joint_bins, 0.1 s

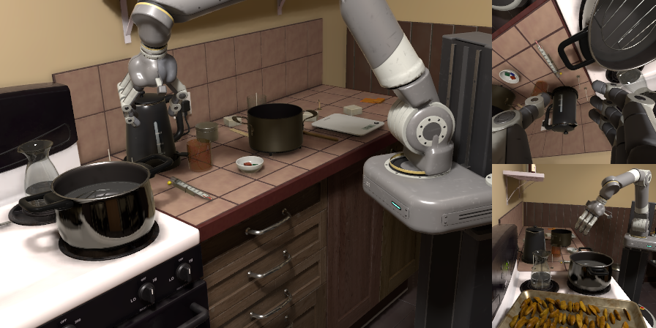R joints 10 23 -13 84 -40 72 -33, 621 -315 1187, 7 -44 -89, 100 2 7, 73, tips 0 -56 176, 30 40 178, 0 40 178, -30 41 178. Torso joints 784. Base. Camera 776 1063 1575, -26 -89 -37, -96 29 -5

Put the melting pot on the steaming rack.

126 124 123 134 123 126 141 94 128 131 128 128 131 128 128 131 128 128 127 128 128 128 128 128
